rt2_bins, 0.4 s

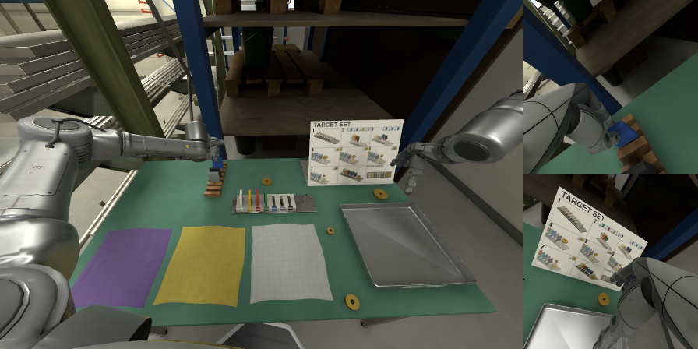R 594 -344 253, 0 0 -100, 99 -14 0, 104, tips 9 -10 133, 25 112 135, 7 113 135, -11 113 131. L 763 353 90, 0 0 -100, -99 -17 0, 0, tips 17 -39 134, 17 -59 135, 7 -49 68, -11 -47 60. Base. Head 10 44. Camera 137 14 635, 70 13 -70, 18 -98 0

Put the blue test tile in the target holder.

0 128 128 128 128 128 128 0 128 128 128 128 128 128 128 128 128 128 128 128 127 126 174 129 130 126 255 128 128 128 128 128 128 128 128 128 128 128 128 128 128 128 128 128
